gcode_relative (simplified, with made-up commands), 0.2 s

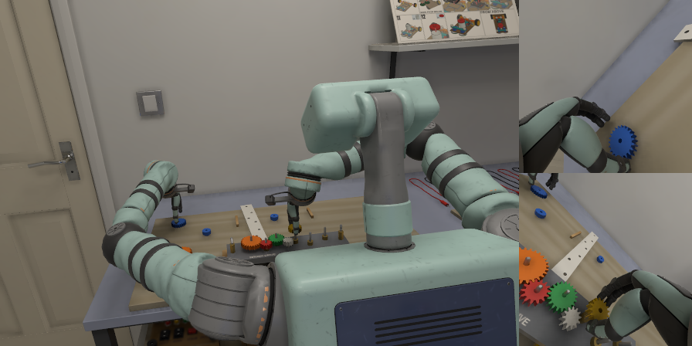R 481 53 925, 0 0 -100, 99 -12 0, 28, tips 13 18 105, 21 58 105, 6 58 105. L 728 381 874, 0 0 -100, -100 -1 0, 57, tips 12 -4 104, 20 -74 106, 5 -74 105. Base. Camera -299 228 1382, 93 -11 -36, -14 -99 -6

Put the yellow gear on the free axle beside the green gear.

T1 G91 G1 X-0.1 Y-0.2 Z-3.1 A0.0 B0.0 C0.0 S13.2
T2 G91 G1 X0.0 Y0.0 Z0.0 A0.0 B0.0 C0.0 S57.5
